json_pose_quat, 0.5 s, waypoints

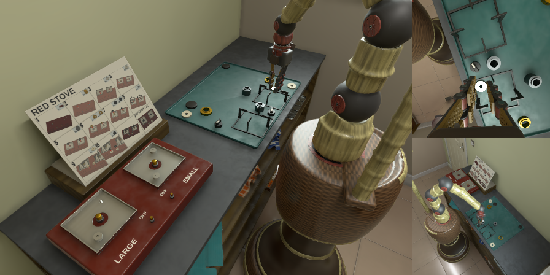R 282 -355 142, 0 -1 -100, 89 -46 0, 22. Base. Camera 235 768 816, 24 -70 -67, -95 -31 -2
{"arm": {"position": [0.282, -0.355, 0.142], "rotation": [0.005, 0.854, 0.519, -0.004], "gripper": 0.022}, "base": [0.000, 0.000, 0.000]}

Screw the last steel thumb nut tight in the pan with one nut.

{"arm": {"position": [0.324, -0.173, 0.147], "rotation": [-0.001, 0.700, 0.714, 0.000], "gripper": 0.011}}
